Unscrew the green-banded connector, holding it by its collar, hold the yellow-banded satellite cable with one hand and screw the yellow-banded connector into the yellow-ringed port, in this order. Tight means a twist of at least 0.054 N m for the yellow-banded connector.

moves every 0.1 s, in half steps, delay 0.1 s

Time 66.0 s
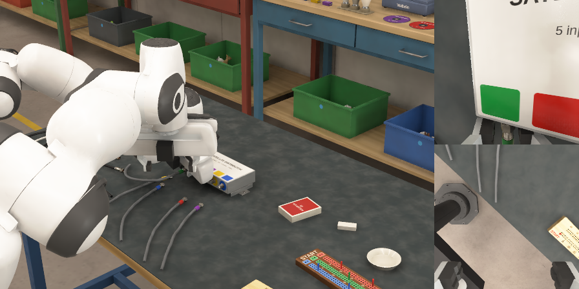C526 R473674586500599511600501493080e437616466 L473731694492591541561537430021e371642637

hold
hold
R500500500
L499502499485500489500
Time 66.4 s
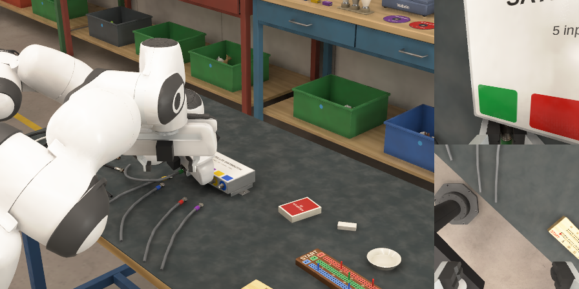C526 R472674587500599511600501493080e437616466 L473731694492591541561537430011e371642637

L500502497466500472500
L500504497448500458500
L500504494437500449500
L500502494439498448500
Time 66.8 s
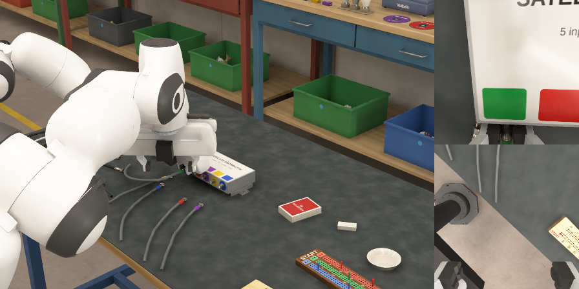C526 R472674586500599511600501493080e437616466 L473731694522597506564490424011e363635650

L500500497448498455500
L500500497463498469500
R500500500 L500498497484498485500
L499498496
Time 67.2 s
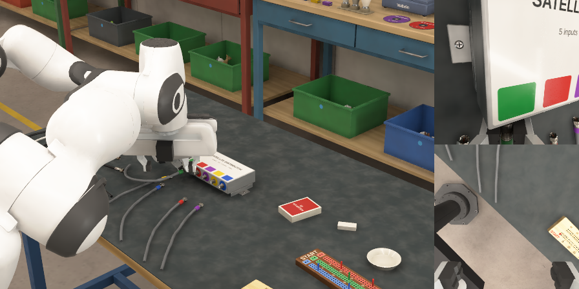C526 R472674587500599511600501493080e437616466 L473731693544588482559456432011e356634662

L499500499
hold
R500500500 L500500500
hold
L499500499501500501500
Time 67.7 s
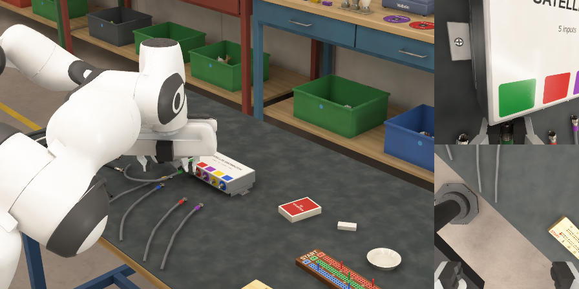C526 R472674587500599511600501493080e437616466 L473731693544588482559456432011e355634661

L494500497505500506500
L490496495511500509500
L487490495515500513500
R500500500 L484480501519500518500
